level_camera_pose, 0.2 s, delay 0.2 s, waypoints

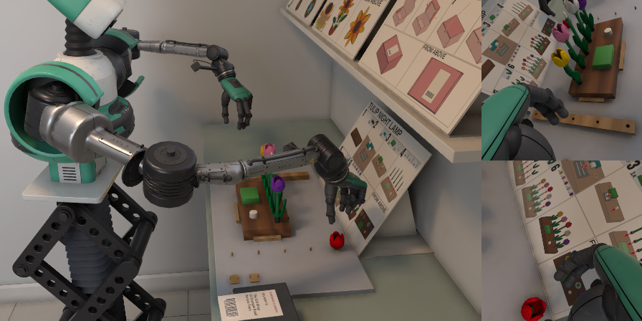R 218 610 1062, -1 100 0, 64 0 77, 48, tips 15 15 125, 24 78 126, 7 78 126, -9 41 66, -21 39 60. L -34 538 1511, -6 100 -5, -68 0 74, 55, tips 15 -12 124, 24 -82 125, 6 -81 125, -10 -40 66, -22 -39 59. Base. Camera 723, -1 40 91, 100 2 0
R554653516499600500564500577048t500500500i500500500m500500500r500500500l500500500 L491635628494600495432500574055t500500500i500500500m500500500r500500500l500500500 B500500500

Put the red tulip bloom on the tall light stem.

R555661516500600500564500577048i500499500 L491634628494600495432500574055t500501500i500499501
